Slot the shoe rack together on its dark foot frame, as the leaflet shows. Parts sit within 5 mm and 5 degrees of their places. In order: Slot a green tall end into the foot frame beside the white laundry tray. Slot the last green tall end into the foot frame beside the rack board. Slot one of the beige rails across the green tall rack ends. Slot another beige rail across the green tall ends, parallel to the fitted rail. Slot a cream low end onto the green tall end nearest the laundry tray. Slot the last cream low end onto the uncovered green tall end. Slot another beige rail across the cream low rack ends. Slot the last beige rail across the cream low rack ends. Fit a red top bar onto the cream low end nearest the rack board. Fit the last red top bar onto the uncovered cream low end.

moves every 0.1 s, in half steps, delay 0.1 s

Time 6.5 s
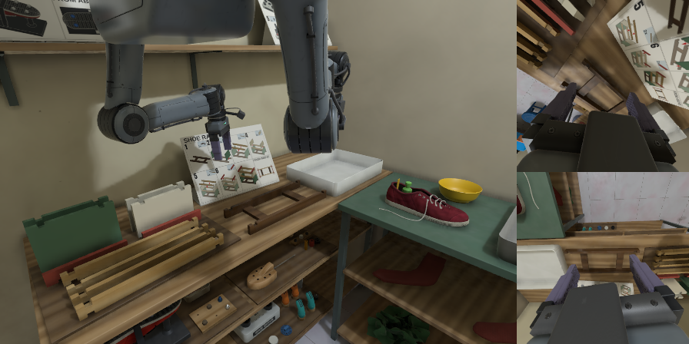C521 R548557468494600508437502423094e524528383 L463580506508600505523493597094e414532427

hold
R500494500 L500494500
R500480500e500482500 L500480500e500482500
R500464500e500464500 L500464500e500464500
R501454502e503456501 L500454500e499458503
R500454500e503458501 L500454500e497460503
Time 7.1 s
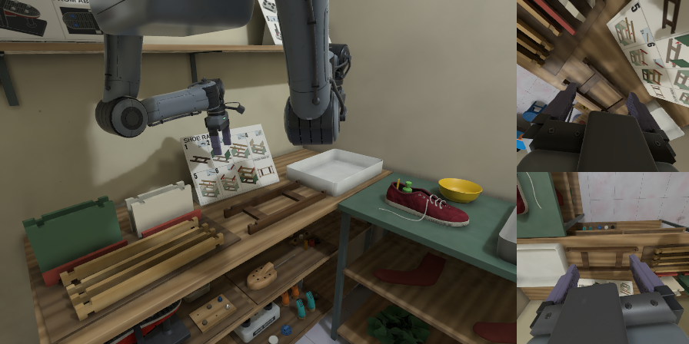C521 R548551468494600508437502423094e524524383 L463574506508600505523493597094e414528427

R500456500e500460500 L500456500e499460503
R500462500e500460500 L500462500e500460500
R500472500e495462498 L500472500e509460495
Re495478498 Le509476495
hold
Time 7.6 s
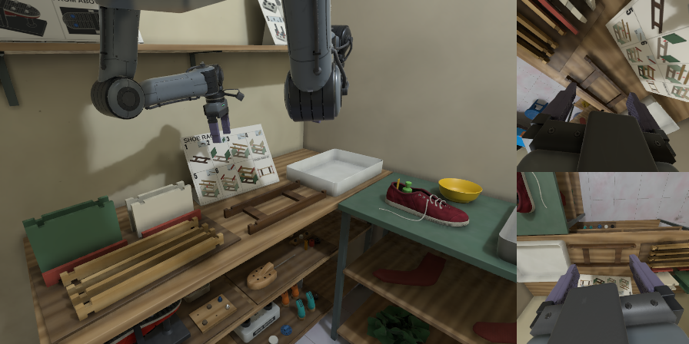C521 R548541468494600508437502423094e524513383 L463564506508600505523493597094e414517427

hold
hold
hold
B501499501
B504495506
B509487514
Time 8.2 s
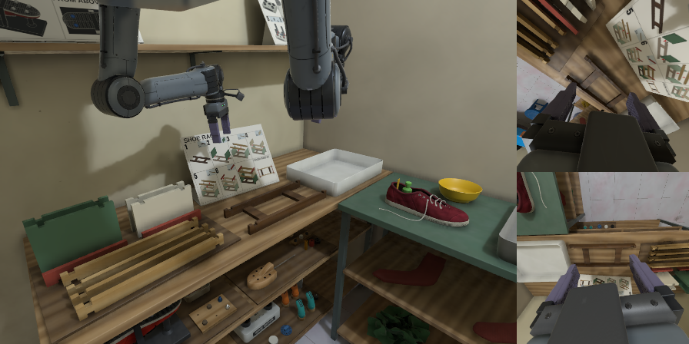C521 R548542468494600507437502423094e524512383 L463564506508600505523493597094e414516427

B515478523
B522470532
B527463540
B532458546
B535454551
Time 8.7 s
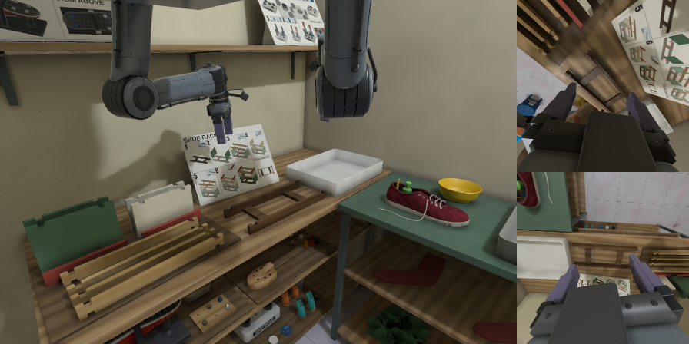C521 R556541473493600507445502417094e540512386 L467564502508600506513493599094e427516419

B538450554
B539448556
B539449556
B538451555
B536453553
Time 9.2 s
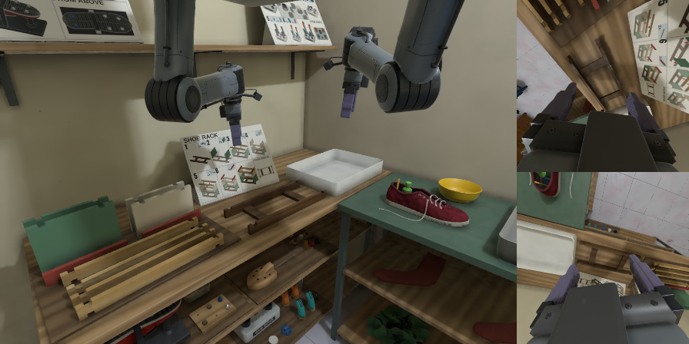C521 R571541486492600505463502407094e574512398 L479564496507600507492493599094e457516406

B533456549
B529461542
B524468535
B518476527
B512483518
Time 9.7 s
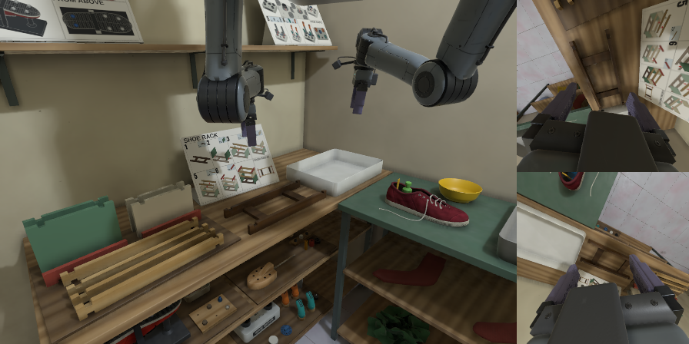C521 R581541500491600504480502402094e600512414 L489564493505600509475493596094e483516401

B506491509
hold
hold
hold
hold
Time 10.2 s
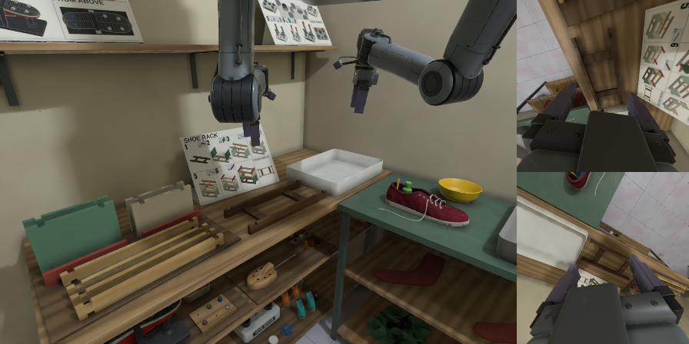C521 R583541503491600503484502401094e604512417 L490564493505600509471493596094e488516400

hold
hold
hold
Re492502495
hold
R499502498500498500500e489502493 L492500497500500500460
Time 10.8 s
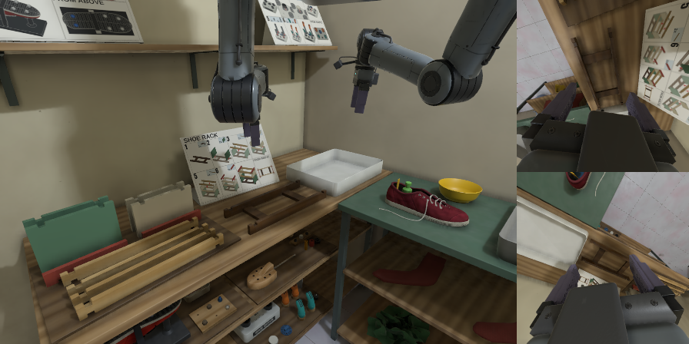C521 R583541503491600504484502401094e604512417 L491564493505600509471493596094e488516400

R502508495499490496500 L472504487499496503460
R505516492500482494500 L448506477497494508460
R510522488499476492500 L426508468495492510500
R511524485498470490500 L410510459494488513460
R513524482500468487500 L402512456494488513466
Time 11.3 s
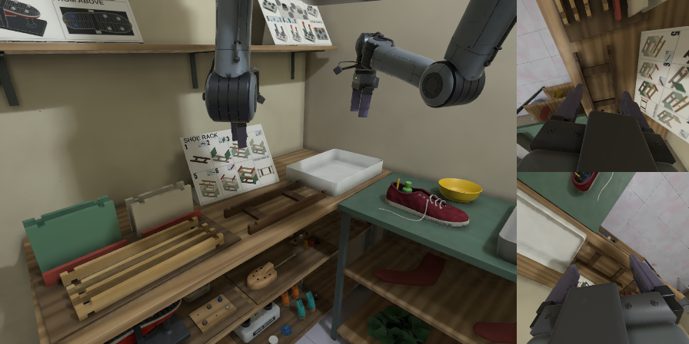C521 R585545501496600502500502400094e604513415 L477566487498600506467494594063e486515397

R514520482502468489500 L398512455494488513500
R516514479502466489500 L400512455492488514500
R515510477502466489500 L400512455492488514500
R515504477502466489500 L398510455492488514500
R514500475504466488500 L401510454492488512500
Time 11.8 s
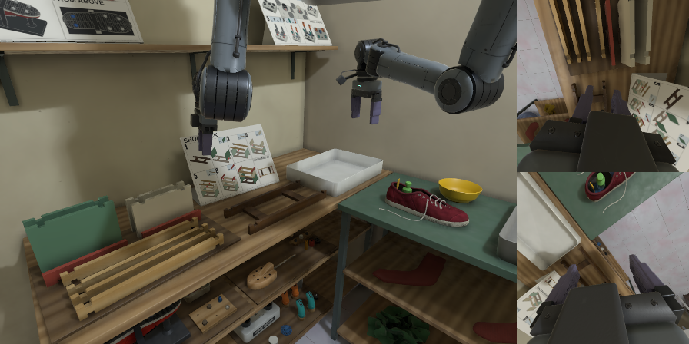C521 R589549495507600504532502405094e610515409 L449569474486599499456495590036e483513391

R514496474505466490500 L400510455492488512500
R515494473505466490500 L400512455492488512500
R515492473505466490500 L400510455490488514500
R515490473507466489500 L401510454490486512500
R515492473507468491500 L400510455492488512500
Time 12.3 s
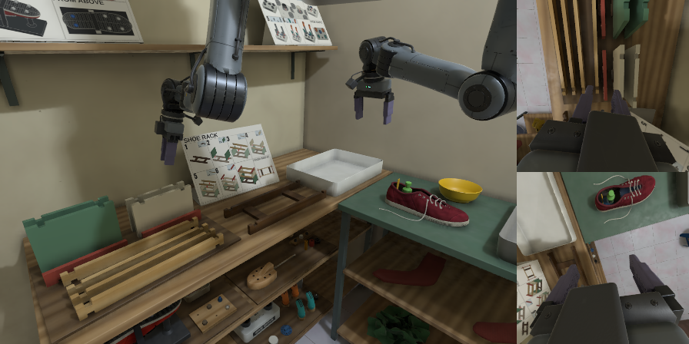C521 R593548488515598513562501421094e618517401 L421572461476596487446498584036e480513392

R515490473507468491500 L402510456492488512500
R514490474508466493500 L402510456490488512500
R512492474508466493500 L400508455490488512500
R514492474510468492500 L401508454489488511500
R514492474511466494500 L407508456491488510500
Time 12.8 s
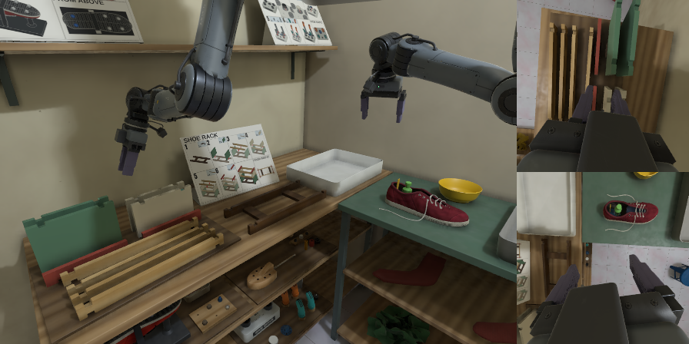C521 R597545480516595526584501445094e627517389 L393575447468592475437499577036e472513397

R511494472511466494500 L412508458491490510500
R512494474511468494500 L425508464490492508500
R514494475511466496500 L446506476494494507500
R512494474512466498500 L467502485497496503500
R511494472512468498500 L486502492
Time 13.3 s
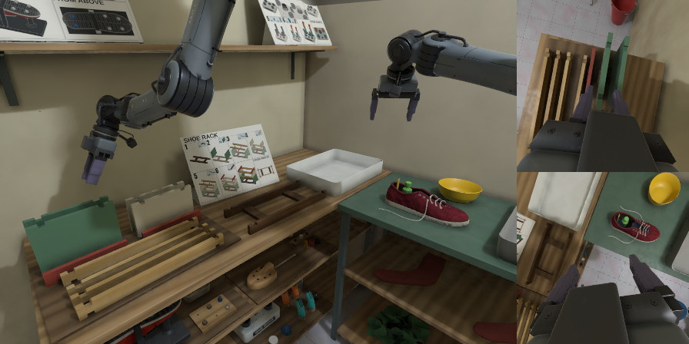C521 R600543473510591541597501476094e635514374 L373577438465587465430500572036e461511403

R510492475512466498500 L496500500
R510492475512466498500
R506492476511468500500e386500423
R507490480511472500500e337502448
R507494480509476501500e332498484
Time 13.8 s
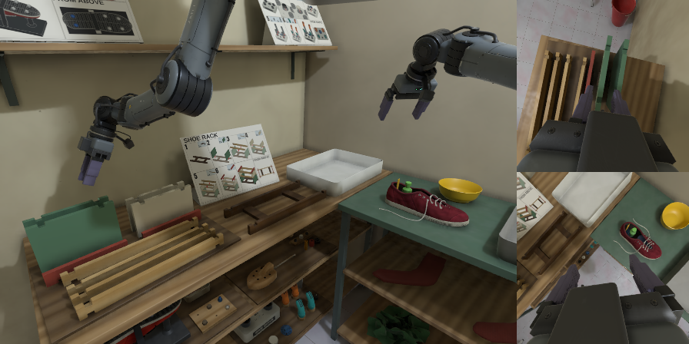C521 R603541466495585552600500508094e621512353 L372577437465587465430500571036e460511404

R509496484506482500500e378498516
R506498487504488499500e430500524
R503500492e466502517
R499502498500498500500e488502509
Re498500505
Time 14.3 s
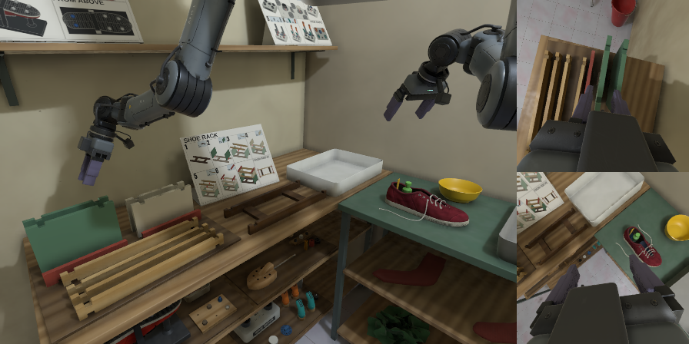C521 R604540462489583555598500520094e592512353 L372577437465587465430500571036e460511404

R500500500
hold
hold
L499504498
L492520490
L483538483
